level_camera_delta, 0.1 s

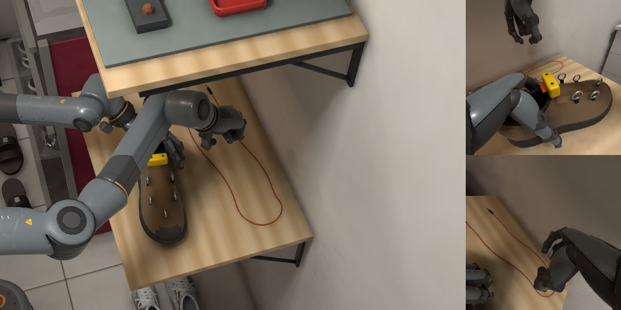R 51 1396 1061, -1 100 -2, 80 2 60, 17, tips 17 23 107, 26 69 109, 6 44 75, -13 40 66. L -101 1488 1050, 9 91 -40, -98 1 -20, 96, tips 17 13 122, 29 -106 123, 6 -107 125, -18 -107 121. Camera 1558, 4 81 59, 100 -5 0

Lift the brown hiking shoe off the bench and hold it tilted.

R500500500500500500499t500500500i500500500m500500499r500500500 L501503498500500500500
